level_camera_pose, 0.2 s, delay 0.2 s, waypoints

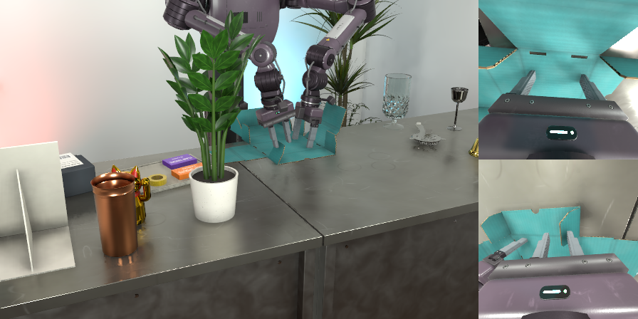R 128 545 1592, 22 97 9, -90 24 -37, 35. L 209 587 1724, -18 98 -7, 38 0 -92, 90. Base. Camera 603, 0 36 93, 100 1 0
R532636648522597509410524463035 L552647681482598493538500408090 B500500500

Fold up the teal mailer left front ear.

R534642649 L552649681483598492539500408090
